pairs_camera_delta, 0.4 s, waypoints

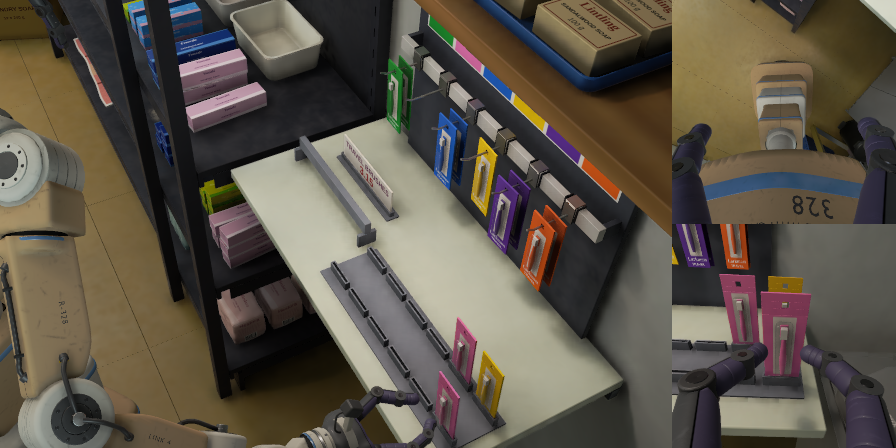R 118 270 1142, 87 -21 44, 47 65 -60, 28, tips 0 -23 147, 0 22 147. L -477 -300 1213, -1 68 73, 89 34 -30, 126, tips 0 75 146, 0 -74 147. Base. Camera 1124, 1 -68 -73

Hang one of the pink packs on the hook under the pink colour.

R: position x=+29 y=-5 z=+17 rotation rx=+0.0 ry=-0.1 rz=+0.7 grip=-1 thumb thumb_x=+0 thumb_y=+0 thumb_z=+0 index index_x=+0 index_y=+0 index_z=+0 | L: position x=+0 y=+0 z=+0 | base forward=+0 left=+0 turn_left=+0.0
